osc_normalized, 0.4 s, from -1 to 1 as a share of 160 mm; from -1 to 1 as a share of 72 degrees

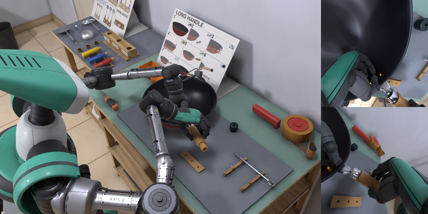R 580 -108 131, 16 -28 -95, 98 -8 19, 24, tips 11 26 124, 21 65 126, 4 66 125, -13 67 122, -28 62 109. L 589 -13 75, -18 -91 -38, -19 -35 92, 0, tips 17 -37 106, 19 -56 107, 6 -44 64, -10 -43 57, -22 -41 52. Base. Camera 262 -768 952, 21 70 -68, 93 -36 -8

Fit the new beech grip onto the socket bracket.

[0.005, 0.029, -0.010, 0.000, 0.000, 0.000, 0.80, 0.008, 0.002, -0.003, -0.002, -0.006, -0.006, 0.000, 0.000, 0.000, 0.000, 0.000, 0.000, 0.000, 0.000, 0.000, 0.000, 0.000, 0.000, 0.000, 0.000, 0.000, 1.00, 0.000, 0.000, 0.000, 0.000, 0.000, 0.000, 0.000, 0.000, 0.000, 0.000, 0.000, 0.000, 0.000, 0.000, 0.000, 0.000, 0.000, 0.000]
